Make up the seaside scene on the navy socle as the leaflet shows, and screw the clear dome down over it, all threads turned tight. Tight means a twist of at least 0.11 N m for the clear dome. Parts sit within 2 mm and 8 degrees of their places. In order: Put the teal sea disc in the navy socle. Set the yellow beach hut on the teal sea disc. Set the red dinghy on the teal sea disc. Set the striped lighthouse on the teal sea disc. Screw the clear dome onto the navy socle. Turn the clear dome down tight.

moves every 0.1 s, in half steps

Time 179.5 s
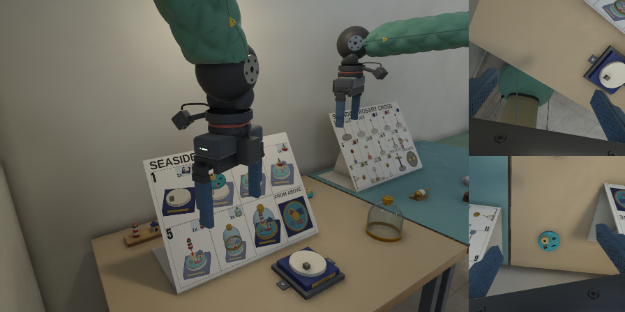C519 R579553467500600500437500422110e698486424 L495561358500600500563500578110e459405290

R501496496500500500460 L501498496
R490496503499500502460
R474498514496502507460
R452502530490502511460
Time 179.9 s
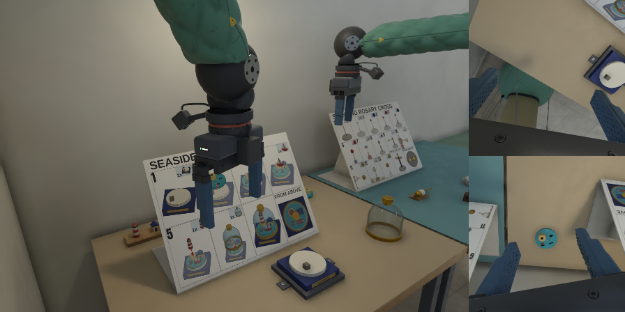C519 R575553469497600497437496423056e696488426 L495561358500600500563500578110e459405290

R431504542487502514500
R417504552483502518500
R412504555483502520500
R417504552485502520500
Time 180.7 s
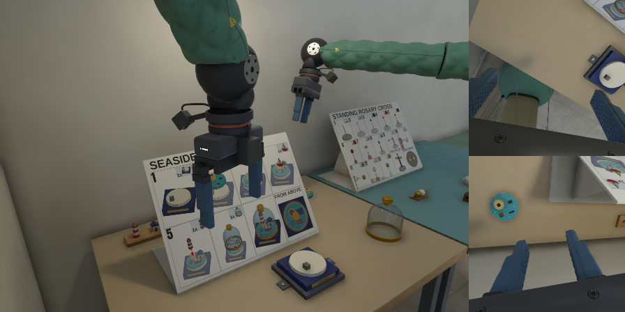C519 R548555488476595479438468428045e673512439 L495561358500600500563500578110e459404290

hold
R499496497
hold
hold
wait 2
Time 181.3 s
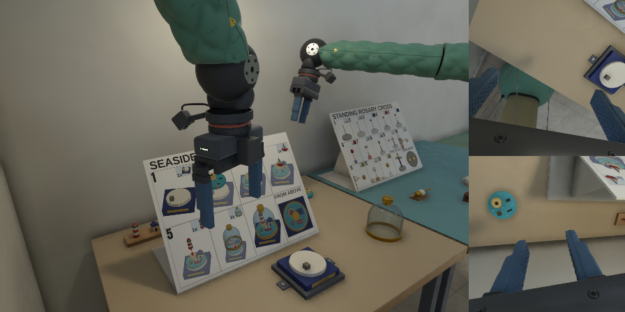C519 R547555488475595479438468428045e672512439 L495561358500600500563500578110e459405290

R502492494
hold
hold
hold
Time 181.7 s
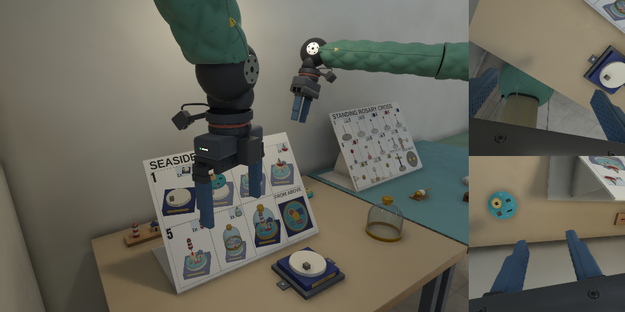C519 R547555488475595479438468428045e672512439 L495561358500600500563500578110e459405290

R503508499498520493500
R506522500494544487500
R511538504490570480500
R516548508487588475500
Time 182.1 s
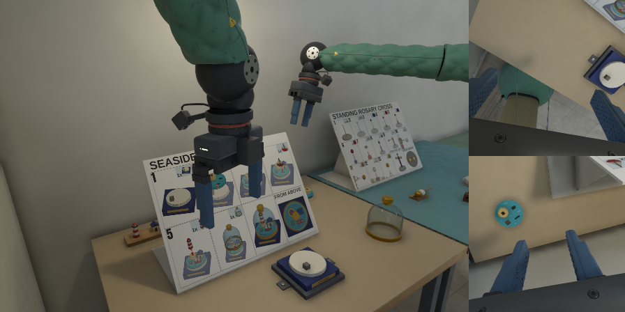C519 R548560489478596481418471450045e673513439 L495561358500600500563500578110e459405290

R516552508488598473500
R516552508490602473500
R517554506491604476500e486516504
R517554506493602477500e486514504
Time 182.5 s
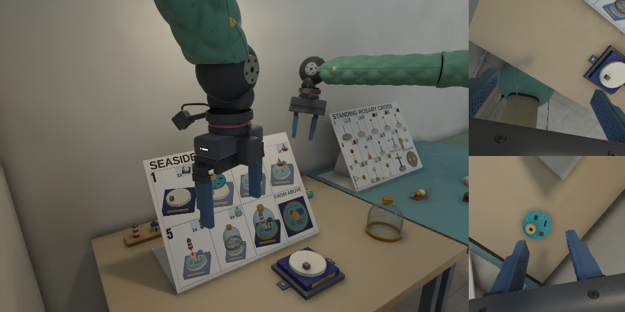C519 R552572491485598487403488522045e673514438 L495561358500600500563500578110e459405290

R516552508496602480500
R516552508498606480500
R516554508499606483500
R516558508501604484500
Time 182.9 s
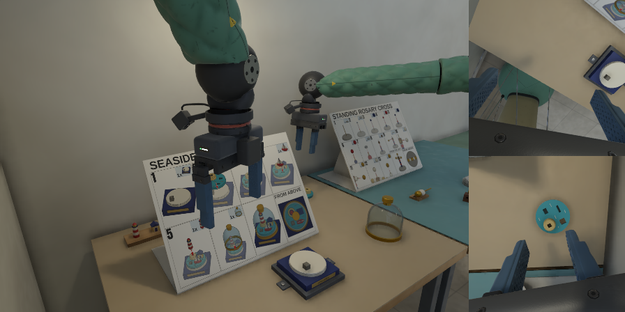C519 R555584493492599493443501582045e672516438 L495561358500600500563500578110e459404290

R518570508503606484500
R516580508504600487500
R513582504505580491500
R508578501504556495500
